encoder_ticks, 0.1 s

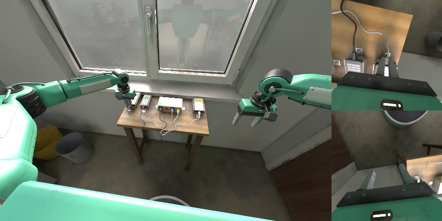R joints 116 59 -117 118 -81 80 -124, 500 -293 904, 0 -1 -100, 0 100 -1, 70. L joints 83 47 -94 83 86 -80 37, 665 324 784, 0 0 -100, 0 100 0, 11. Torso joints 529. Base. Head 7 46. Camera 135 11 1321, 69 9 -72, 13 -99 0
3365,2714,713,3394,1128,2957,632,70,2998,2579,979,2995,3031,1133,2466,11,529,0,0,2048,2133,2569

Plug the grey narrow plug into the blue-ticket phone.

3366,2715,713,3395,1128,2957,632,70,2997,2580,979,2998,3028,1137,2469,0,529,0,0,2048,2133,2569
